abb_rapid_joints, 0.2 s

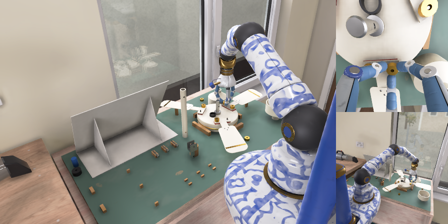R joints 20 58 -16 66 16 58 -4, 581 -284 103, 0 0 -100, 83 -56 0, 20, tips 0 -18 145, 15 9 145, -15 8 145. Torso joints 570. Base. Camera -174 554 733, 72 -47 -52, -58 -81 -8
MoveAbsJ [20.2,58.4,-16.1,65.8,16.3,58.0,-3.8], vmax, fine, tool0;
g_MoveTo 19.7;
Set_thumb [0.0,-18.4,145.5];
Set_index [15.4,9.1,145.1];
Set_middle [-15.5,7.7,145.1];
Set_torso [569.8];
Set_base [0.0,0.0,0.0];

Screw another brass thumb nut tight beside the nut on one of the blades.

MoveAbsJ [23.1,57.7,-10.5,66.1,10.6,57.3,-29.2], vmax, fine, tool0;
g_MoveTo 17.6;
Set_thumb [0.0,-18.1,145.3];
Set_index [13.2,7.0,144.4];
Set_middle [-15.0,7.6,144.9];
Set_base [-0.1,-0.1,0.0];
